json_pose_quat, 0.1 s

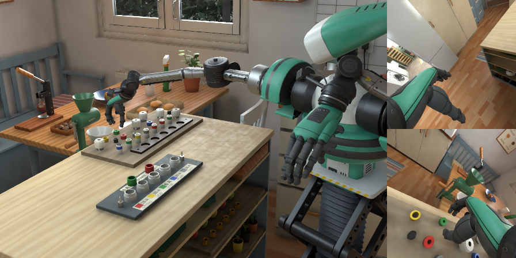R 307 -864 66, -1 0 -100, 18 -98 0, 43, tips 15 18 124, 24 76 125, 6 76 125, -10 40 66, -22 39 59. L 443 171 298, 0 0 -100, -100 0 0, 96, tips 15 12 123, 21 -106 124, 4 -106 125, -13 -107 122, -28 -104 102. Base. Camera 1179 695 747, -59 -72 -38, -77 64 -2
{"right": {"position": [0.307, -0.864, 0.066], "rotation": [0.002, -0.996, -0.091, 0.004], "gripper": 0.043, "thumb": [0.015, 0.018, 0.124], "index": [0.024, 0.076, 0.125], "middle": [0.006, 0.076, 0.125], "ring": [-0.010, 0.040, 0.066], "little": [-0.022, 0.039, 0.059]}, "left": {"position": [0.443, 0.171, 0.298], "rotation": [0.000, 0.707, -0.707, 0.000], "gripper": 0.096, "thumb": [0.015, 0.012, 0.123], "index": [0.021, -0.106, 0.124], "middle": [0.004, -0.106, 0.125], "ring": [-0.013, -0.107, 0.122], "little": [-0.028, -0.104, 0.102]}, "base": [0.000, 0.000, 0.000]}

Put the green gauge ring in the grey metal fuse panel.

{"right": {"position": [0.311, -0.868, 0.042], "rotation": [0.000, -0.996, -0.090, 0.004], "ring": [-0.010, 0.040, 0.067], "little": [-0.021, 0.039, 0.059]}}
